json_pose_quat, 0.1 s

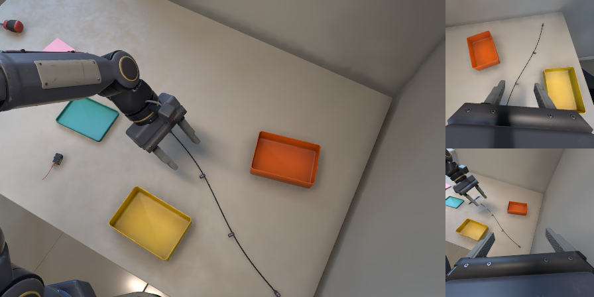R 467 73 351, 36 70 -62, 93 -32 17, 110. L 380 435 158, 42 -37 -83, -77 -63 -11, 62. Camera 379 118 852, 11 40 -91, 98 -21 3
{"right": {"position": [0.467, 0.073, 0.351], "rotation": [0.184, -0.711, -0.551, -0.396], "gripper": 0.110}, "left": {"position": [0.380, 0.435, 0.158], "rotation": [0.078, 0.857, -0.423, 0.284], "gripper": 0.062}}

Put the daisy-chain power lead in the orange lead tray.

{"right": {"position": [0.467, 0.073, 0.350]}, "left": {"position": [0.416, 0.407, 0.137], "rotation": [0.098, 0.860, -0.444, 0.232]}}
